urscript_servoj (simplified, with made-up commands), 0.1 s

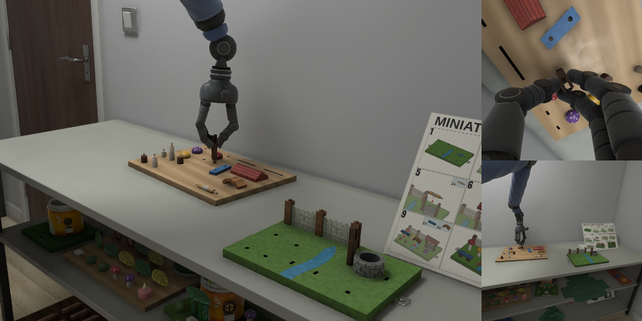R joints -36 130 3 100 -50 29 -7, 648 -656 83, -10 3 -99, -64 77 9, 0, tips 0 -12 176, 15 16 179, -15 3 175. Torso joints 609. Base. Camera -589 -1388 475, 85 44 -30, 47 -88 2
servoj([-0.6211, 2.2736, 0.0505, 1.7407, -0.8770, 0.5127, -0.1303])
rq_move(255)
set_thumb([0.000, -0.012, 0.176])
set_index([0.015, 0.016, 0.179])
set_middle([-0.015, 0.003, 0.175])
set_torso([0.609])
set_base([0.000, 0.000, 0.0000])

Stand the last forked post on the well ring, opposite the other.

servoj([-0.6054, 2.2803, 0.0476, 1.7405, -0.8871, 0.5260, -0.1337])
set_thumb([0.000, -0.001, 0.172])
set_index([0.015, 0.003, 0.174])
set_middle([-0.015, 0.001, 0.173])
